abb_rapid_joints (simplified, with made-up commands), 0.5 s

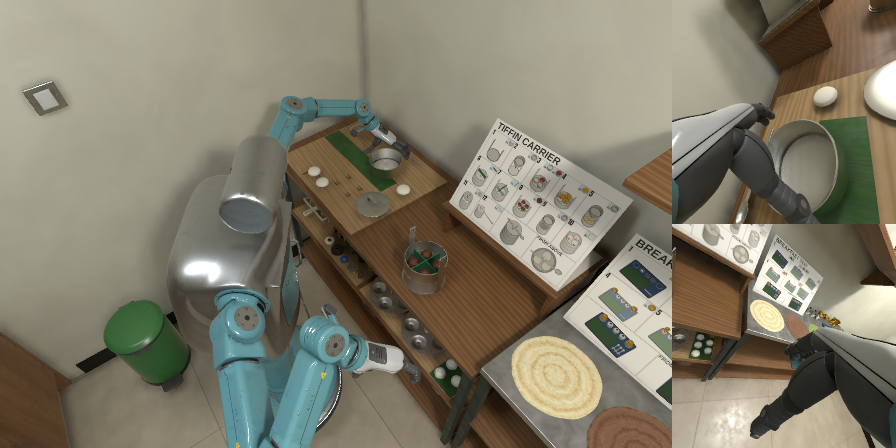R joints 63 74 -15 140 80 -102 53, 401 -313 1052, 0 0 -100, 100 0 0, 96, tips 15 -12 123, 21 106 124, 4 106 125. L joints 92 88 -103 63 136 -48 -61, 442 639 826, -1 -3 -100, -97 26 0, 96, tips 15 35 108, 21 -128 108, 4 -128 110. Torso joints 227. Base. Camera 389 -669 1947, -9 65 -75, 100 4 -9
T_ROB_R: MoveAbsJ [63.4,74.2,-14.8,139.8,80.4,-102.1,52.9], v10, fine, tool0;
T_ROB_R: g_MoveTo 96.0;
T_ROB_R: Set_thumb [15.0,-12.0,123.1];
T_ROB_R: Set_index [21.2,105.7,124.2];
T_ROB_R: Set_middle [4.0,106.3,125.3];
T_ROB_L: MoveAbsJ [92.0,88.3,-103.2,62.8,135.6,-47.7,-60.6], v10, fine, tool0;
T_ROB_L: g_MoveTo 96.0;
T_ROB_L: Set_thumb [15.3,34.6,108.3];
T_ROB_L: Set_index [21.3,-128.1,108.5];
T_ROB_L: Set_middle [3.9,-128.5,110.0];
Set_torso [226.5];
Set_base [0.0,0.0,0.0];

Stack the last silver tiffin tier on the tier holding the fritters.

T_ROB_R: Set_index [21.2,105.6,124.3];
T_ROB_L: MoveAbsJ [88.9,86.2,-104.3,60.4,140.1,-45.6,-64.2], v50, fine, tool0;
T_ROB_L: Set_thumb [15.0,34.3,107.5];
T_ROB_L: Set_index [21.3,-128.0,108.6];
T_ROB_L: Set_middle [3.9,-128.4,110.1];
Set_base [0.1,0.2,0.0];
